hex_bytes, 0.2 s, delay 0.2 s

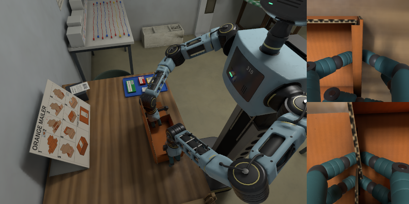R 20 879 581, 21 98 5, 23 0 -97, 0, tips 18 -4 128, 19 9 128, -19 6 125, -19 -8 124. L 92 850 364, -1 100 -1, 25 0 -97, 4, tips 19 9 128, 19 -11 123, -19 20 80, -19 44 131. Base. Camera 897, 0 76 65, 100 0 0

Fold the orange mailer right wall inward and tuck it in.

8118027D0800800800D067FE6DA8518008498118008168098007FC8017F67FC819800800800FFF800800800800800800800800800800800800800802803
